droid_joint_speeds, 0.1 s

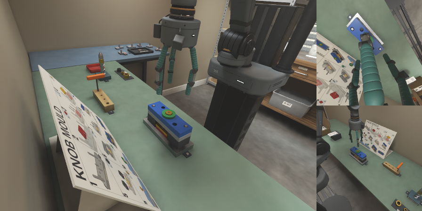R joints -22 21 10 111 -20 69 72, 506 59 1028, -1 -1 -100, -100 0 1, 90. Torso joints 761. Base. Camera 833 408 1266, -52 -66 -55, -81 58 7

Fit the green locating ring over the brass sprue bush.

done
